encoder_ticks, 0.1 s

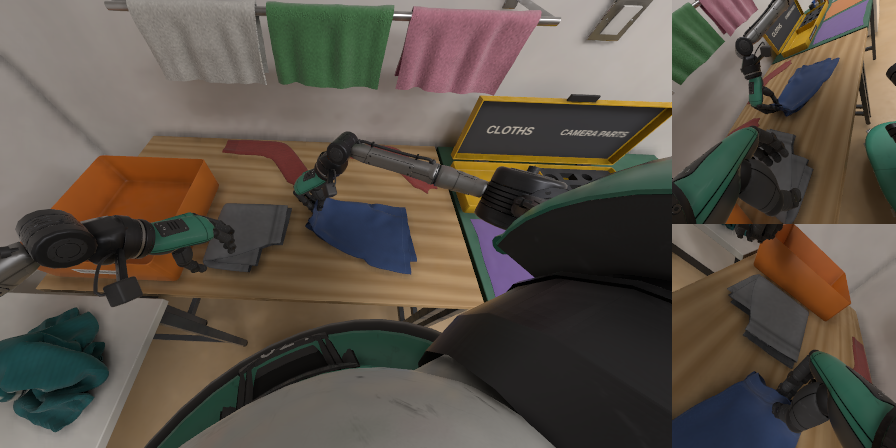R joints 45 42 -59 92 67 -60 -22, 477 -120 49, -7 -12 -99, 48 87 -14, 2, tips 14 30 124, 20 46 124, 4 48 126, -13 47 122, -28 49 109. L joints 39 67 -55 128 74 -53 -14, 360 127 141, 0 0 -100, -41 91 0, 47, tips 15 -16 125, 21 -78 126, 4 -78 125, -12 -79 122, -27 -81 109. Torso joints 330. Base. Head -22 54. Camera 87 -27 573, 50 -22 -84, -37 -93 2
2563,2521,1376,3098,2813,1367,1798,2,14,30,124,20,46,124,4,48,126,-13,47,122,-28,49,109,2492,2807,1427,3502,2886,1442,1894,47,15,-16,125,21,-78,126,4,-78,125,-12,-79,122,-27,-81,109,330,0,0,2048,1800,2667

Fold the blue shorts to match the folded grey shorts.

2561,2553,1393,3140,2832,1358,1804,0,17,49,119,20,38,121,5,42,123,-13,47,122,-28,49,109,2492,2807,1427,3502,2886,1442,1895,47,15,-16,125,21,-78,126,4,-78,125,-12,-79,122,-27,-80,109,330,0,0,2048,1800,2667
